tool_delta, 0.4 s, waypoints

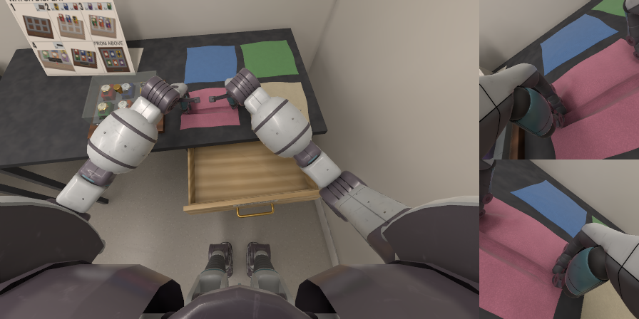R -27 661 555, 0 100 3, -14 -3 99, 0, tips 22 53 151, 29 70 154, 6 68 153. L -224 660 528, 1 100 3, 13 3 -99, 0, tips 20 -55 150, 30 -70 155, 6 -64 152. Base. Head 0 66. Camera 1522, 0 91 41, 100 0 0

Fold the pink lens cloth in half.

R500500496500500500500t502518493i500486495m501497499 L499500498500500500500t504484494i499518493m500503499 E499500
